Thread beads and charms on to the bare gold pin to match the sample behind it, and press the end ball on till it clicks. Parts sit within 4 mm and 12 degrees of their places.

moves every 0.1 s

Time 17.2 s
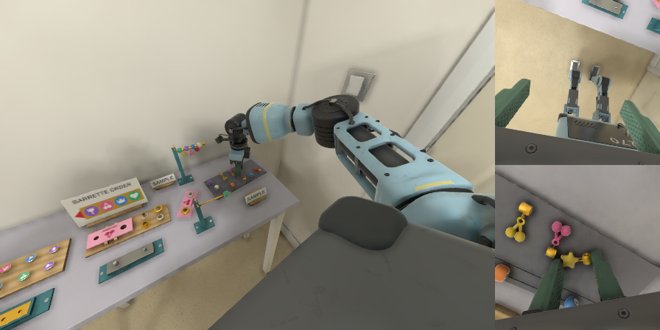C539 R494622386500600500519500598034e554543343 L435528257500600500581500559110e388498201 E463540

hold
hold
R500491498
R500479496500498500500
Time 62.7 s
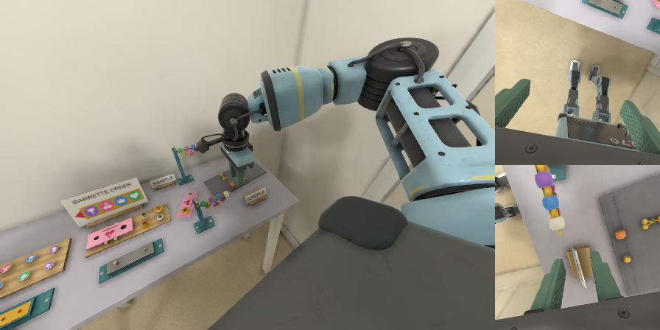C539 R496593346499600500452499588031e571518338 L435528257500600500581500559110e388498201 E463540

R523512549500500499500
R511527546
R501537540
R493539532e477516508
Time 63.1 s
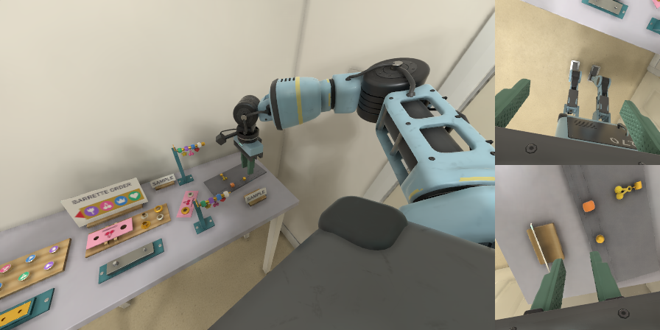C539 R503603366500600499452500588031e572526340 L435528257500600500581500559110e388498200 E463540

R491534523
R493524515
R495513508501500500500
R497505503
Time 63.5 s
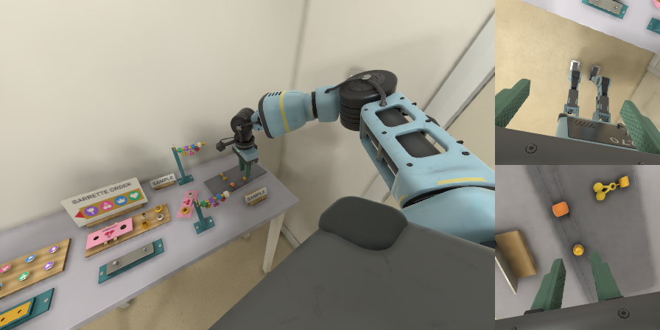C539 R500613373500600500452500588031e565531341 L435528257500600500581500559110e388497200 E463540

hold
R500500500
hold
hold
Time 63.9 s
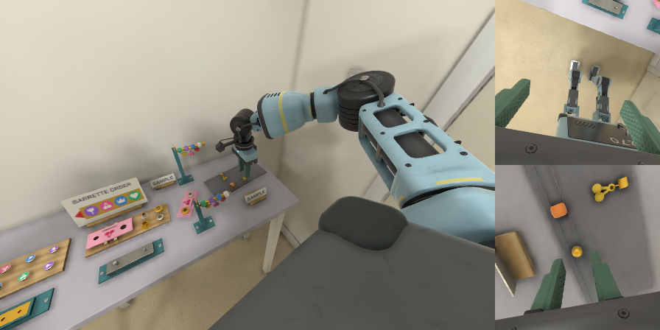C539 R500614374500600500452500588031e565531342 L435528257500600500581500559110e388497200 E463540

R500509500
R500517500
R500519500
R499516500
